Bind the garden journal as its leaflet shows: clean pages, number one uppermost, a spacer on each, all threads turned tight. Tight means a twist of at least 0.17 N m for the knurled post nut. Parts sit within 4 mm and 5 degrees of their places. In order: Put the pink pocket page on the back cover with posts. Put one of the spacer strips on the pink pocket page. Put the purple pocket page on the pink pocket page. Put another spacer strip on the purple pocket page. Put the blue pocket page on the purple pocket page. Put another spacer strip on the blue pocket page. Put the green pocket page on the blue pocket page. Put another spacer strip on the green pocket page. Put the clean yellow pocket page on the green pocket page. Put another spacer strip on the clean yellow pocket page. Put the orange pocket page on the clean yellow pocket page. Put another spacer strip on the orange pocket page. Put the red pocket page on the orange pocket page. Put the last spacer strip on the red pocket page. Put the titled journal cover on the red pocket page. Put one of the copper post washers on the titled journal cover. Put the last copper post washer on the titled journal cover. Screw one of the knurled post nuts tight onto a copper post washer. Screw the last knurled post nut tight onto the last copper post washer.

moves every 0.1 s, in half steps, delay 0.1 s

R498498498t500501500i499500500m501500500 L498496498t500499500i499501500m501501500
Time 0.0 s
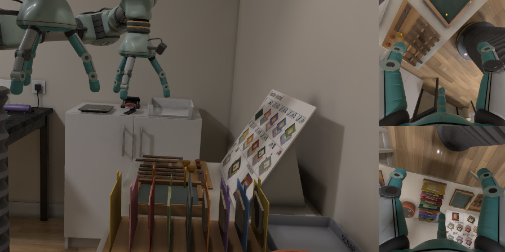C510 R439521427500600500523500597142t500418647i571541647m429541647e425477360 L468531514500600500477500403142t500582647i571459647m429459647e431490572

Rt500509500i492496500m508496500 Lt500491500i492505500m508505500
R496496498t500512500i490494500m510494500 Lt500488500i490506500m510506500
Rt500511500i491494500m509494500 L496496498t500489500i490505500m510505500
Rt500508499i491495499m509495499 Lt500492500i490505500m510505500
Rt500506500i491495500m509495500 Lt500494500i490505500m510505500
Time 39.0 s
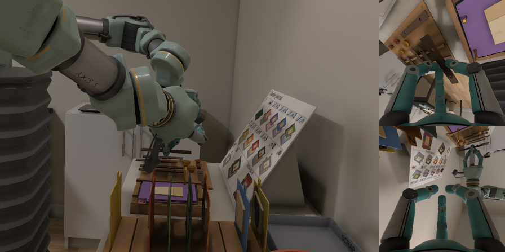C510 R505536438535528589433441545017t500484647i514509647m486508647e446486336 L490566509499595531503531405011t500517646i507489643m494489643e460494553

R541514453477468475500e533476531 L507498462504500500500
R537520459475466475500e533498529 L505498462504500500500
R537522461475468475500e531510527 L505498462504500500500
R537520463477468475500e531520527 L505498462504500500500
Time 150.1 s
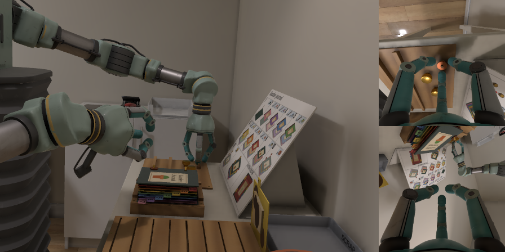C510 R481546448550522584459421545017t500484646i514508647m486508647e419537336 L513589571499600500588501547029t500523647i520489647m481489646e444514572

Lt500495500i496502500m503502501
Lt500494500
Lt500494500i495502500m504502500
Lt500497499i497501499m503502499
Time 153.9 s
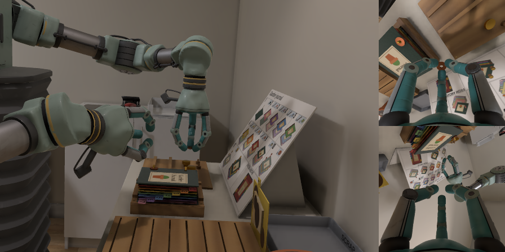C510 R481546448550522584459421545017t500484646i514508647m486508647e419537336 L505564507500600499502501600016t500515646i514491646m486492646e455510557

L491512446500478500500i494505497e517502462
L493512472498488500500
L496508488498494500500
hold
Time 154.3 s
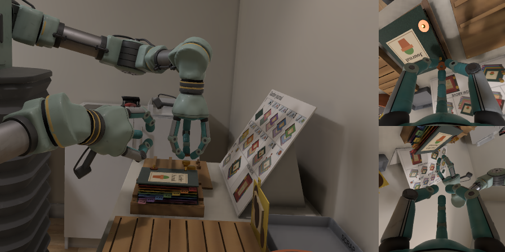C510 R481546447550522584459421545017t500484646i514508647m486508647e419537336 L503566495500600500486500599016t500515646i515492646m486492646e459510550

hold
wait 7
L498498504
hold
hold
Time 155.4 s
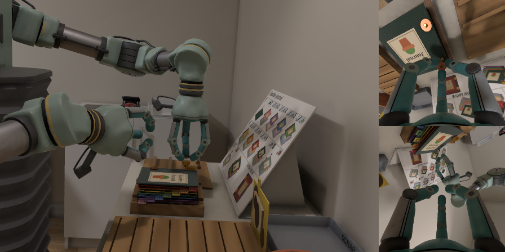C510 R481546448550522584459421545017t500484646i514508647m486508647e419537336 L503566494500600499486501599016t500515646i515492646m486492646e459511550

hold
L498512502502500498500
L500526502i493504497m504503498
L498532502
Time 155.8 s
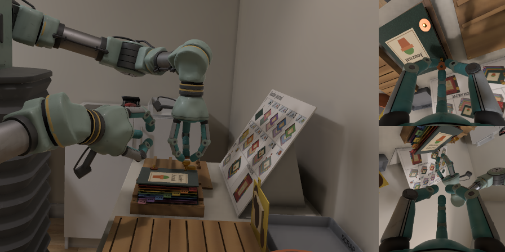C510 R481546448550522584459421545017t500484646i514508647m486508647e419537336 L503568495500600500486500599016t500515646i515492646m486492646e459511550

L498528502502500500500
L498518502
L498514502t500496498i495503497m504502498
Lt500499499i498501499m501501499
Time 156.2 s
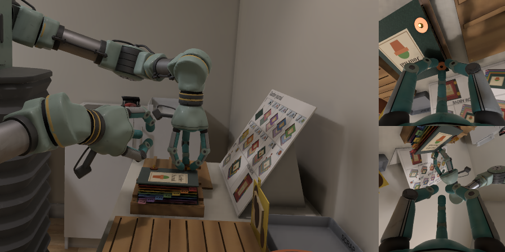C510 R481546448550522584459421545017t500484646i514508647m486508647e419537336 L504573495500600501485499599016t500515646i514492646m486492646e458514549

Lt500501500i501500500m499500500
Lt500502500i502499500m498499500
Lt500503500i503498500m497498500
Lt500504500i504498500m496498500
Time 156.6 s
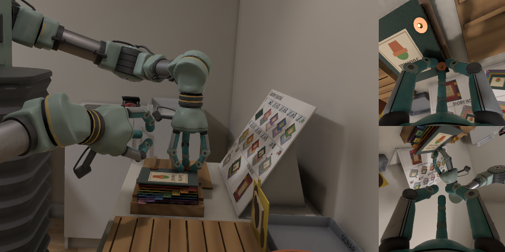C510 R481546448550522584459421545017t500484646i514508647m486508647e419537336 L504573495500600501486499599019t500517646i516491646m484491646e458515549

Lt500505500i505497500m497498500
Li505497501m497498501
Li505497501
Lm498498501
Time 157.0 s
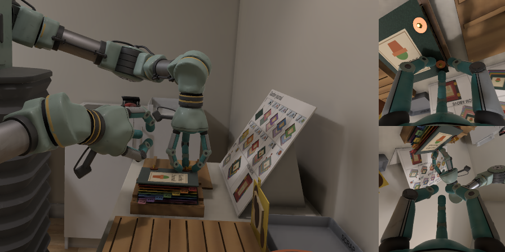C510 R481546448550522584459421545017t500484646i514508647m486508647e419537336 L504573495500600501486499599028t500522646i520488646m482490646e458515549

Lm498498501
Li502499501m497498501
L498496500
L498476502
L498458508500498498500t500503500i503499501m496498500
L501452542500494498500i501500500m498499500
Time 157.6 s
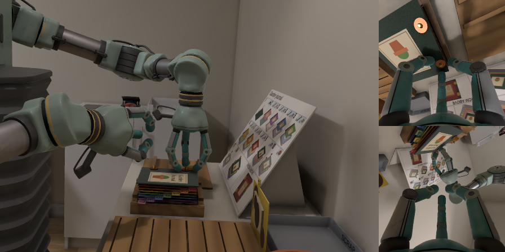C510 R481546448550522584459421545017t500484646i514508647m486508647e419537336 L504572495500600501485499599033t500523646i523487647m479488647e458514549

L504460582500488500500i499501500m499500500
L507476618498482500500m501501500
L507488632498480500500
L507496638498480500500
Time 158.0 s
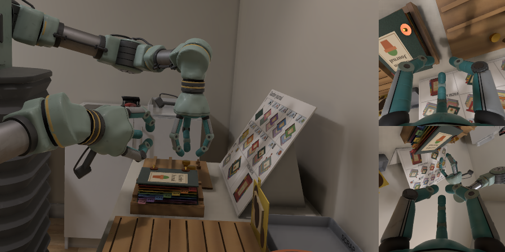C510 R481546448550522584459421545017t500484646i514508647m486508647e419537336 L505566509501600500478500598035t500525646i522487647m478487647e456510557

L507498638500480500500
L509500636500480500500
L509506632500478500500
L507528612500476500500
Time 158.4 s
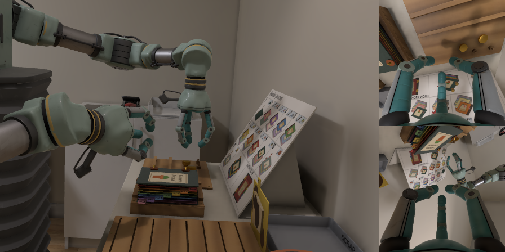C510 R481546448550522584459421545017t500484646i514508647m486508647e419537336 L507566532501600500466500594034t500525646i522488647m478488647e448508570

L504552588500476500500
L501562554500480500500
L501554528500484500500
L498536510
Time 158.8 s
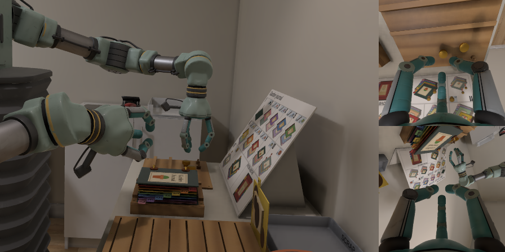C510 R481546448550522584459421545017t500484646i514508647m486508647e419537336 L508574547500600499454501589034t500525646i522488647m478488647e443512575

L496520502
hold
hold
L498498500
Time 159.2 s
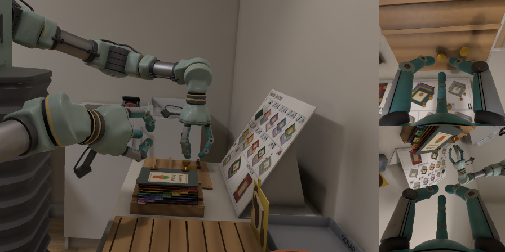C510 R481546448550522584459421545017t500484646i514508647m486508647e419537336 L508578547500600499452500588034t500525646i522488647m478488647e442515574

hold
L498498500500498500500
hold
hold
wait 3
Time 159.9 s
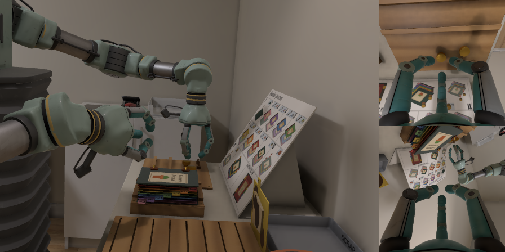C510 R481546448550522584459421545017t500484646i514508647m486508647e419537336 L508578548500600500451500587034t500525646i522488647m478488647e442515574

L498496496
hold
hold
L498498500
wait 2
R500504510492500498500t500505500i496497500m505498500 L498514500
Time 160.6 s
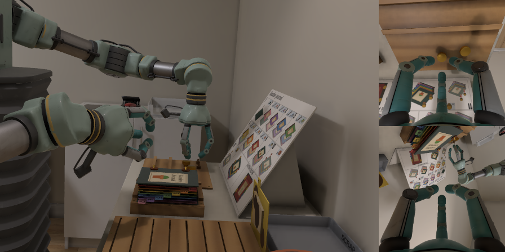C510 R481546448550522584459421545017t500484646i514508647m486508647e419537336 L508578547500600500451500587034t500525646i522488647m478488647e442515574

R504510522484500498500 L498530500
R511520540474500497500t500502500i498499500m502499499 L496544498
R517528552466502495500t500504498i494496497m507496496 L496546500
R521534560460502493500t500499500i499500500m501499500 L496540500
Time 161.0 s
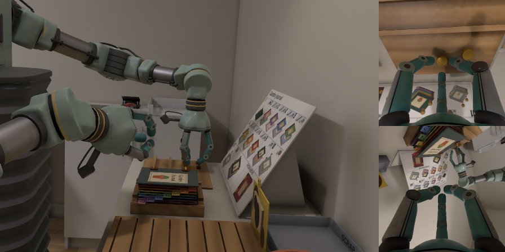C510 R482549452550530581458427553009t500488646i511506647m490506646e422539339 L508584547500600499451500587034t500525646i522488647m478488647e442517573

R521538564456504493500t500503499i495497498m505497498e576544592 L498528502t500497500i496502500m504502500
R521538564454504493500t500506497i493496496m507496496e576540602 L498514500t500496500i495503500
R519540564456504493500t500508496i490495494m509494494 Lt500496501i495503500m505503500
R517548560460502493500t500498502i502502502m497502502 Lt500496501i496502500m504502500
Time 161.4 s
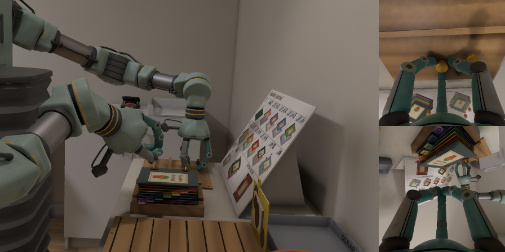C510 R486556463553547570456444571000t500491645i507503645m494503644e435547354 L508589547500600499451500587027t500522646i519490647m481489647e442520572

R513558556468502495500 Lt500498500i498501500m501500500
R507564544478502496500 Lt500497498i494503497m505503497
R503562530 Lt500496497i492504496m507504496
R498548516 Lt500497498i494503497m505503497
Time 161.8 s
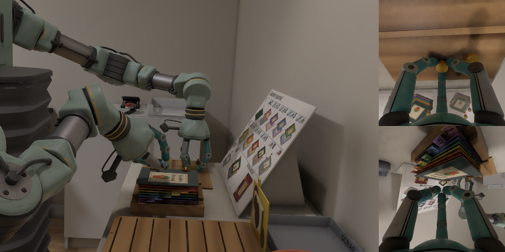C510 R489567472555558560456459580005t500489647i509505647m491505646e442553370 L508589547500600499451500587022t500520646i516491647m484491646e442520572

R496532506 Lt500495498i492504496m508504497
R498516500 Lt500492497i488507494m511506495
R498508498 L498494498t500491496i487507493m513506494
L498484498i487507493
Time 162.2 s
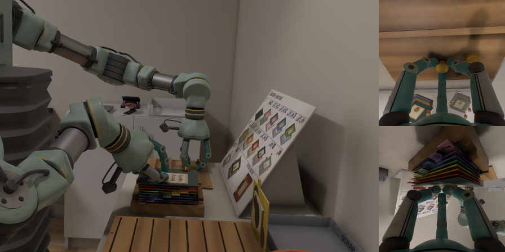C510 R489573473555558560456460580006t500489647i509505647m491505646e440556372 L508589547500600499451500587020t500519646i515492646m484492646e442520572

R498500500 L498468498m513506493
L498448494500502500500
L496432488500506500500t500491496m513507493
L494410480500508500500i486507493
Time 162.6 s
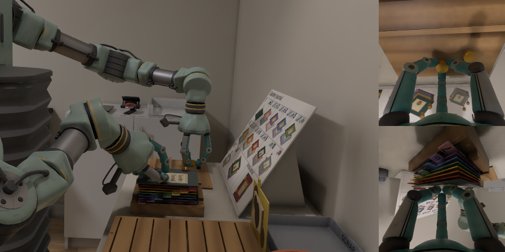C510 R489573473556558560456460580005t500489647i509505647m491505646e439556372 L508584547500600499452501587020t500519645i515492646m485491646e442518573

Rt500499500 L489392472500510500500t500490496
L481390452500514500500i486508492m514508493
L470404433500516500500i485508492
L458434411500518500500t500489495i485509491m515508492
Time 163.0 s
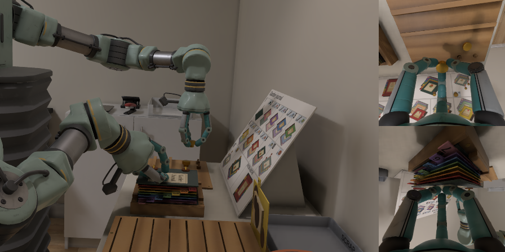C510 R489573473556558560456460580005t500489646i509505647m491505646e439556372 L506567541501600499458501591019t500519646i515492646m485492646e443509575

L450462395500518502500
L443484385500518502500
L443494381500516502500i485508492m514508492
L441498383500516500500
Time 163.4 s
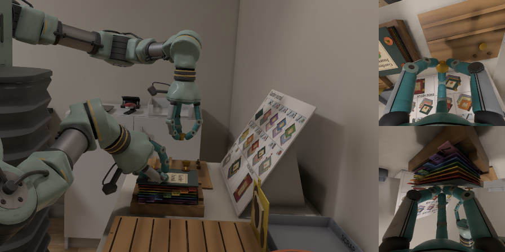C510 R489573473556558560456460580005t500489646i509505647m491505646e439556372 L498560523500600500468500595019t500519646i515492646m485492646e446506573

L443498383500516500500
L443496387498516500500
Rt500498501 L448498395498516500500e533520441
L458506419500512500500e523526451
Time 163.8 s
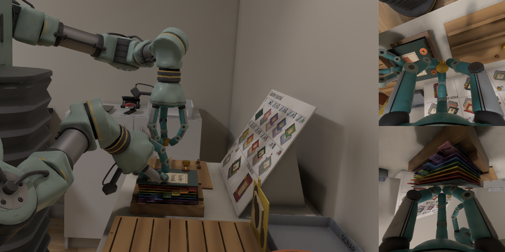C510 R489573473555558560456460580005t500489646i509505647m491505646e439556372 L488560503500600500477500597019t500519646i515492646m485492646e451508565

L473512447500508500500e515522464
L485512472
L492508488
hold
